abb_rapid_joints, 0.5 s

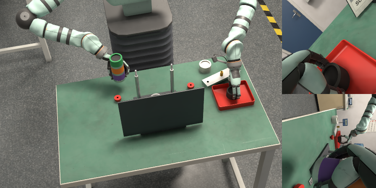R joints 39 72 -73 132 24 -31 7, 364 -148 93, 61 4 -79, 0 100 6, 49, tips 12 7 105, 18 69 105, 3 68 105. L joints 46 65 -66 91 54 -48 69, 527 330 36, 0 0 -100, -100 1 0, 50, tips 14 -7 105, 18 -70 106, 3 -70 105. Torso joints 341. Base. Camera 1727 -168 1479, -66 5 -75, 17 98 -8
T_ROB_R: MoveAbsJ [39.3,71.9,-72.6,132.3,23.6,-30.8,7.4], vmax, fine, tool0;
T_ROB_R: g_MoveTo 48.6;
T_ROB_R: Set_thumb [12.2,7.2,104.5];
T_ROB_R: Set_index [17.8,68.5,105.2];
T_ROB_R: Set_middle [3.4,68.3,105.0];
T_ROB_L: MoveAbsJ [46.1,64.8,-66.4,91.0,53.7,-47.9,68.8], vmax, fine, tool0;
T_ROB_L: g_MoveTo 50.5;
T_ROB_L: Set_thumb [13.7,-7.0,104.7];
T_ROB_L: Set_index [18.0,-70.2,105.5];
T_ROB_L: Set_middle [3.5,-70.0,105.4];
Set_torso [340.8];
Set_base [0.0,0.0,0.0];

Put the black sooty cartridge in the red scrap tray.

T_ROB_R: MoveAbsJ [39.3,72.0,-72.6,132.4,23.8,-30.9,7.4], vmax, fine, tool0;
T_ROB_R: g_MoveTo 33.8;
T_ROB_R: Set_thumb [13.0,30.2,101.5];
T_ROB_R: Set_index [17.1,53.3,103.2];
T_ROB_R: Set_middle [3.7,59.9,103.2];
T_ROB_L: MoveAbsJ [45.8,64.2,-66.4,90.3,53.0,-47.4,68.8], vmax, fine, tool0;
T_ROB_L: g_MoveTo 66.3;
T_ROB_L: Set_thumb [13.7,0.8,104.7];
T_ROB_L: Set_index [18.1,-79.3,105.5];
T_ROB_L: Set_middle [3.4,-79.2,105.4];
Set_base [0.0,-0.1,0.0];
